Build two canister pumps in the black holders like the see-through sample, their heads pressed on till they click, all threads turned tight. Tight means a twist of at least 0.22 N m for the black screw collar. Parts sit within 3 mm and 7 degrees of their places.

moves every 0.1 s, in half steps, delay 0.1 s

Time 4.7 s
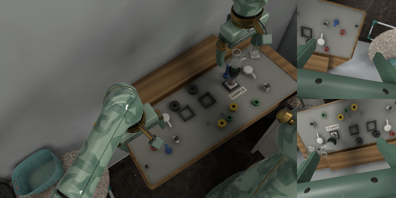C561 R534644354500600496413498451110e605602363 L463657302501600500414501450110e433613237

R479524472475512508500e497522513
R475524465469516508500e496526516
R469522460463520509500e496530517
R464518455459524510500e499536519
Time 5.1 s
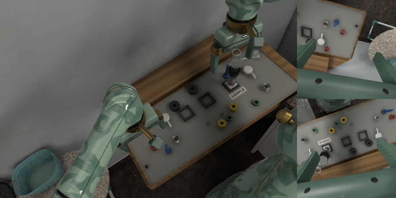C561 R529649348494597478409485461110e604607366 L463657302501600500414501450110e433613237

R461512450455530509500e498534517
R456500447448536507500e500532515
R449484447443542504500e501532514
R446470450438548501500e501528512
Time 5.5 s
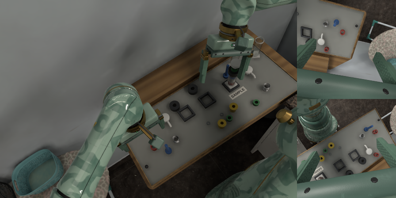C561 R520652337480584450405471490110e604614369 L463657302501600500414501450110e433613237

R442454457434554498500e504522509
R438440468428558493500e504518507
R435428481423562488500e505512505
R434420498418564484500e507510504
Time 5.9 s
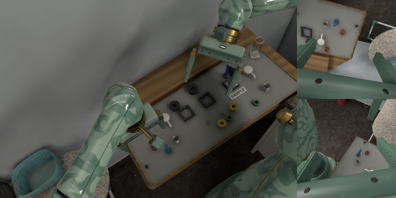C561 R505641327453550427413486547110e604619371 L463657302501600500414501450110e433613237

R432418517412564477500e507506502
R435422535404564473500e504502501
R438432555400564470500e509504502
R443448576395564467500e509504502
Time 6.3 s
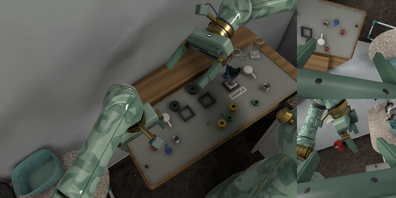C561 R492626331427518434442536573110e605619372 L463657302501600500414501450110e433613237

R451468593390564464500
R462492602387564462500
R476518609387564462500
R491542612388564464500
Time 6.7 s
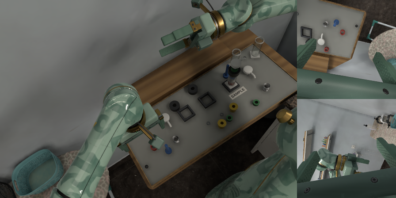C561 R481619350405501470491594533110e606619372 L463657302501600500414501450110e433613237

R508564607390566466500
R528584602394568465500
R547596595401570465500
R567602586409572465500
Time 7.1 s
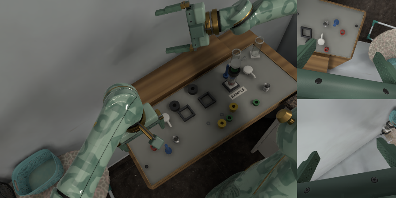C561 R483636377405526516512580441110e609620372 L463657302501600500414501450110e433613237

R586606573415574466500e520498499
R601602559421574466500e520500499
R613596546430572466500e522500499
R619586532438568466500e526498498
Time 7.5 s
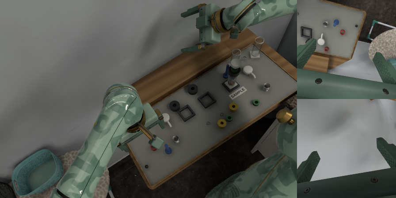C561 R500656390427560534486535407110e613620372 L463657302501600500414501450110e433613237

R620574517444564467500e526500498
R616562504450558467500e522498497
R608550495455552470500e522500497
R598536490462546470500e522500497
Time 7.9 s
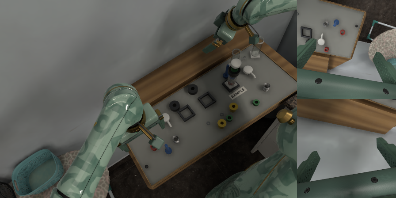C561 R525673395461588529447504416110e619620371 L463657302501600500414501450110e433613237

R589528484466540473500e518502498
R578520480471534476500e520502497
R567514479476528479500e514498497
R555510482479524483500e510500498
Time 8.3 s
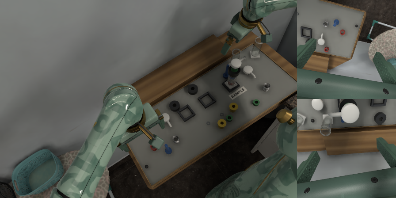C561 R545679392486598513423497436110e624621371 L463657302501600500414501450110e433613237

R544506485484518485500e508500498
R532502488489512488500e506500499
R521500493492508492500e502500500
R511500495e500500500
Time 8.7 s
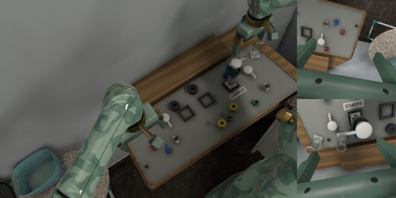C561 R555681388498600502415499448110e627621370 L463657302501600500414501450110e433613237

R503500497500502498500
hold
R500498500
hold
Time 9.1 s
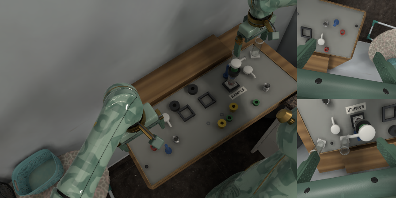C561 R556681388500600500413500450110e627621370 L463657302501600500414501450110e433613237

hold
R496516517500492500460 L495522497500512500460
R493534539500484500460 L490544494500524500460
R491552556500478500461 L484556494500530500460
R489562565500472500500 L484558494500534500463
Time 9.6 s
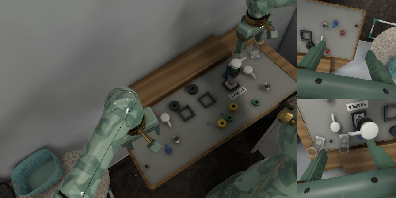C561 R556685392500600500417500445070e625624371 L462662301501600499409500458070e431616236

R492572558500468500500 L486558493500536500500
R493576547502468501500 L488556493500536500500
R497568528502476501500 L488554493500536500500
R499550511502486501500 L486554493500536502500
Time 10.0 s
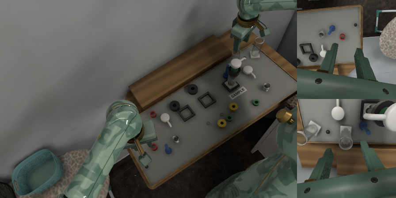C561 R553702405500600499433499426053e618637375 L458676300501600499401501487033e428628234

R500526502 L486552493500536502500
L488552493500536500500
L490552492500536500500
L490552492500536500500
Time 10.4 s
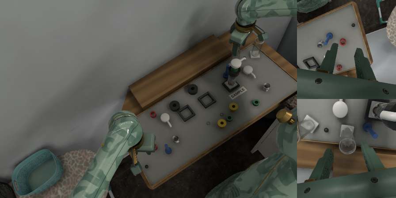C561 R553707406500600500436500423053e618639375 L455687299500600499401500511033e427633233

L488550495502536500500
L491550496502536500500
R500500500 L490552494500536502500
L492554494500536502500
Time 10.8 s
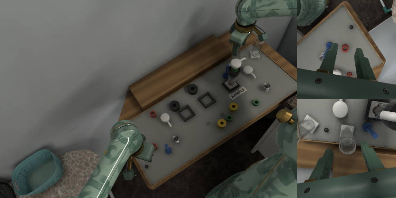C561 R553707406500600500436500423053e619639375 L453699298500600500408501538033e426640231

L493554498500536500500
L493554498500536500500
L495556497500536500500
L497558497500536500500
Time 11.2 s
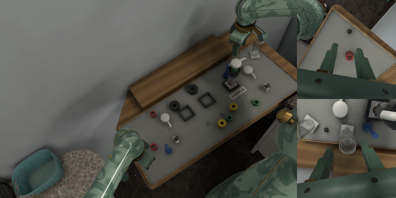C561 R553707406500600500436500423053e618639375 L451713297500600499424500565033e426647230

L497560497502536500500
L497562497502536500500
L498556499500528500500
L500544498500520500500
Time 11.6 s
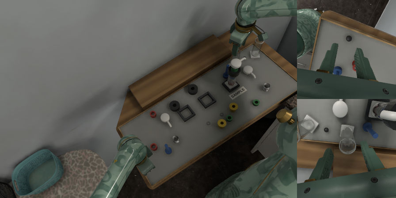C561 R553707406500600500436500423053e618639375 L450726297500600500444501583033e426652232

L501524498500512502500
L500506500
hold
hold
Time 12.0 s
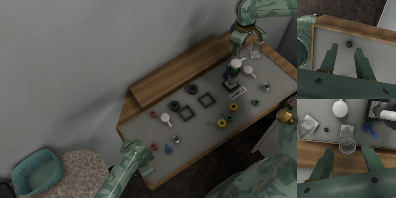C561 R553707406500600500436500423053e618639375 L450731297499600500450500587033e426653232

hold
hold
hold
L501498498
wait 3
R496508501500500498500
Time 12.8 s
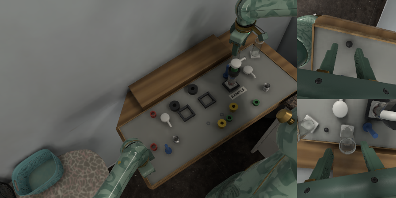C561 R553707406500600500436500423053e618639375 L450731297499600500450500587033e426653232

R493518504499500496500
R494530501
R498538500
R500536500
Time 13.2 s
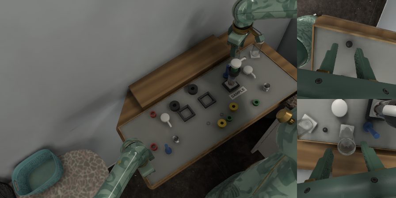C561 R552711406501600499436500423053e616641376 L450731297499600500450500587033e426653232

R500526500
R500516498
R500508498
hold
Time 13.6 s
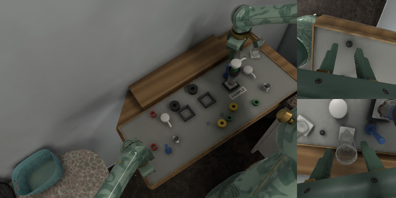C561 R552718406501600499436500423053e615645376 L450731297499600500450500587033e426653232

R502500500
R502498500500500500476
hold
hold
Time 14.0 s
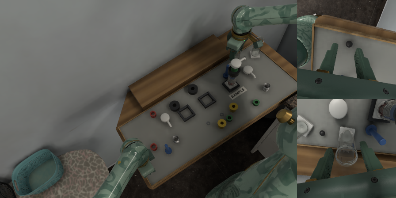C561 R552718406501600499436500423036e615645376 L450731297499600500450500587033e426653232

hold
R498496500
R489474499
R477452498
R445450495500498500500
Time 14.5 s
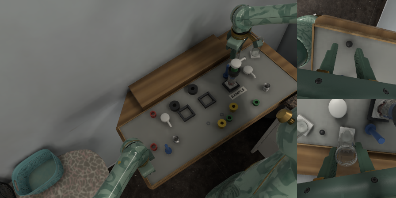C561 R551716407501600499436500423034e614644376 L450731297499600500450500587033e426653232

R415462497
R398476497
R394488496
R393494492500498502500
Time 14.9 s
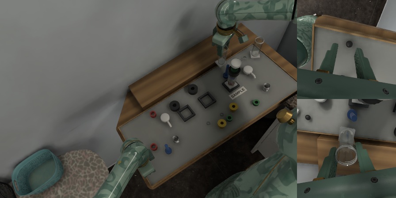C561 R531707406502600499436500423034e592641374 L450731297499600500450500587033e426653232

R396496487
R401498473
R406498456502498500500
R422498435e435496463
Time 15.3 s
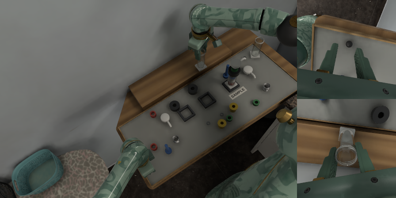C561 R511707403501600499437500422034e574644368 L450731297499600500450500587033e426653232

R438496419e467484477
R458496405500498502500
R474496397
R486496394
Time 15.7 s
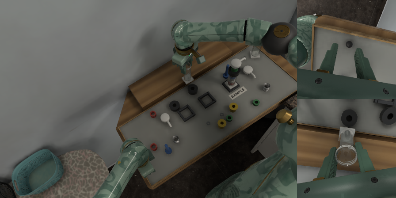C561 R497706385501600500438501421034e565642363 L450731297500600500450500587033e426653232

R490498393
R492502393498498500500
R492506401
R494518427
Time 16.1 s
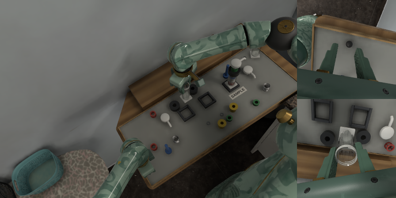C561 R494707359501600500439501421034e565637362 L450731297500600500450500587033e426653232

R496526460
R499518482
hold
hold
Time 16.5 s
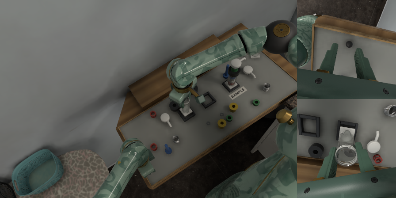C561 R493711351501600500439500421034e563638361 L450731297500600500450500587033e426653232

R500498500
R500502500 L500500500
R500514502 L496506501
R499524502 L492512502
